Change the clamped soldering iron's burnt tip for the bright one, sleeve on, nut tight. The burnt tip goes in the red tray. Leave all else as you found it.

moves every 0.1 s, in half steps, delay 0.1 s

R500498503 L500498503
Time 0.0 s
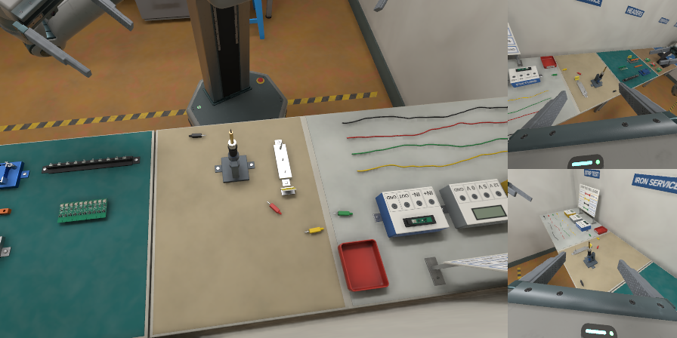C565 R427600369578550462450511414128e345639427 L558593408452556432413460529128e642614485

B502496500
B508485500
B515471500
B520459500
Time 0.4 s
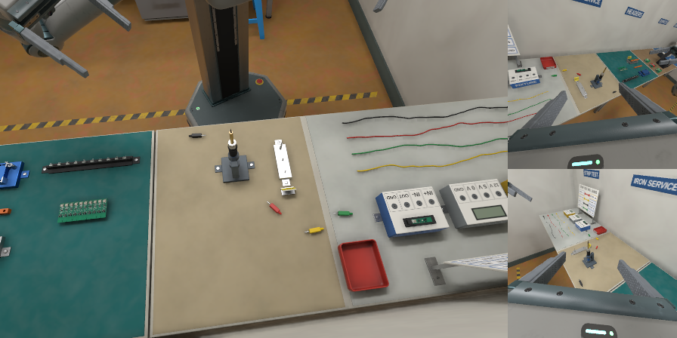C565 R425600366578550461450511414128e343639425 L556592405452555431413460529128e640614482

B523453499
B523453499
B520460500
B515471500
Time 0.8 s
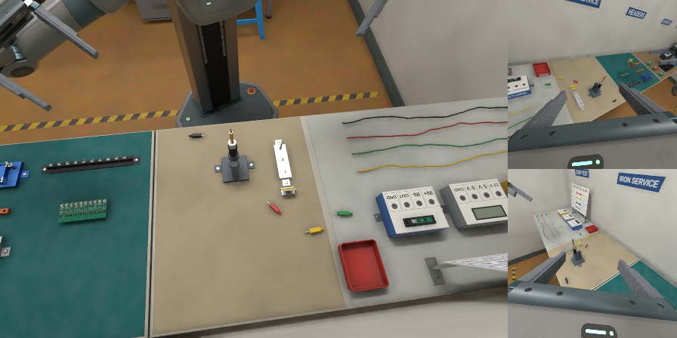C565 R411601345578550462450512414128e331639407 L542593384452556432413461529128e628614464

B508485500
hold
hold
hold
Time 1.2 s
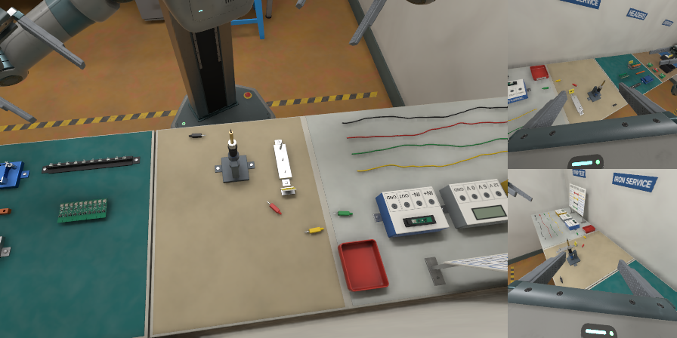C565 R408600341578550462450511414128e326639400 L539592380452555432413460529128e624614457

hold
hold
hold
hold
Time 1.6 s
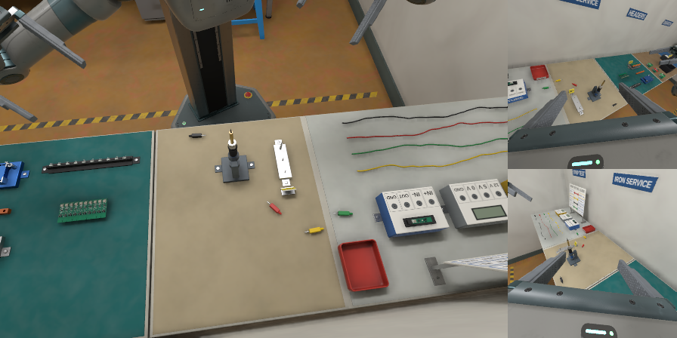C565 R408601341578550462450511414128e326639400 L539593379452556432413460529128e623614456

hold
hold
hold
R503500502500500500460 L500502500500500500460
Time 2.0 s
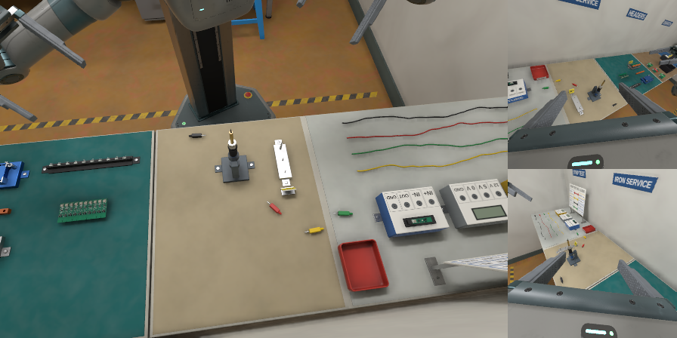C565 R408601341578550461450511414128e326639400 L539593380452556432413460529128e623614457

R520506503503502505460 L500522497502498494460
R540514504508504512460 L500548490506494487460
R572524503515508522460 L499586479511490476460
R596532502521510532460 L501614470515488468460
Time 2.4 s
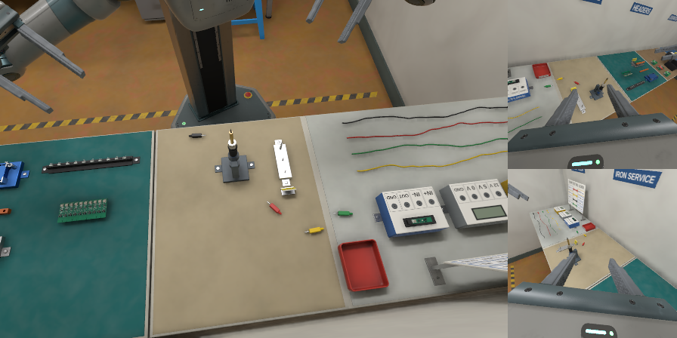C565 R412602341575554462449512415067e326637399 L539598378456559432410464526057e623615456

R609534497524512534479 L499632466519486464477
R613534493525512535500 L502638466518484461500
R613532495525512535500 L500636467518484461500
R615534499524512534500 L501628470517486462500
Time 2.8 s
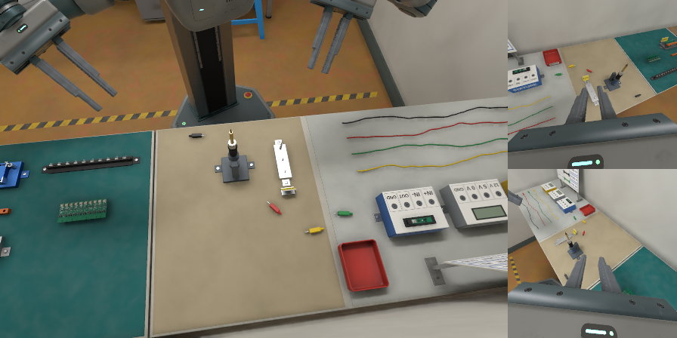C565 R430608340560573467440513421030e324612385 L539620372476573436403482516024e619617447

R614538511524512534500 L501606476515488468500
R613542521524512534500e615308384 L501580483511490476500
R614542524524512534500e646328383 L502548491507494485500
R618540519524512534500e675348386
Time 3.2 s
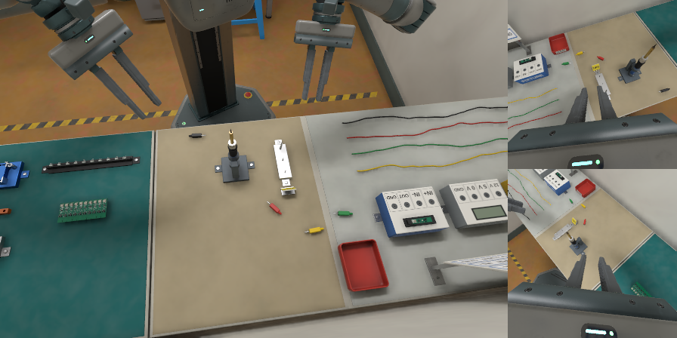C565 R449615341540588475432510427030e337577365 L539638367494581442400498508024e612622437

R620538513525510535500e694368396 L502506501
R619536510525512535500e706392411
R617536511525512535500e711416427
R614532511524512534500e707442442
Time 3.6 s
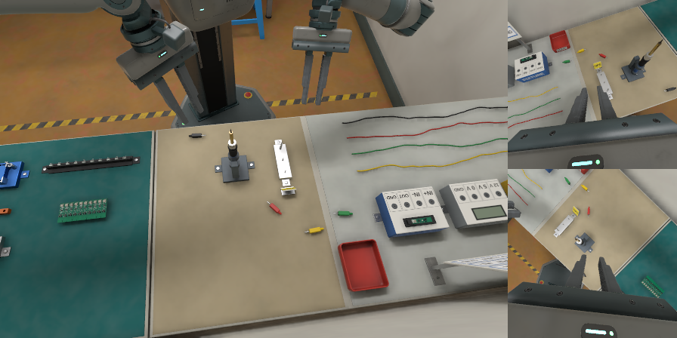C565 R470622343519597488426506433030e368553346 L539640367496582443400500507024e611623435

R597526510520510529500
R574520510515506522500
R543510506508504512500
R519504505
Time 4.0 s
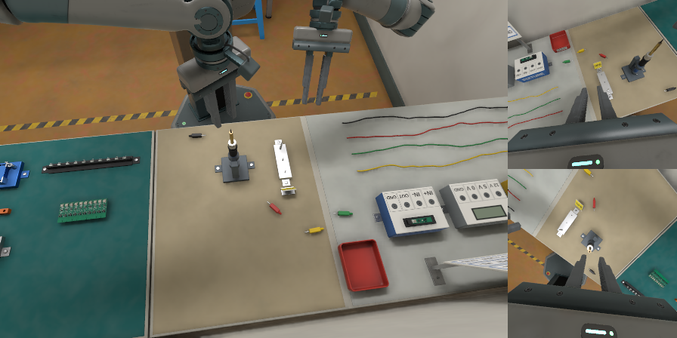C565 R486627344500600500422500438030e403544338 L539640367496582443400500507024e611623435

hold
hold
hold
hold
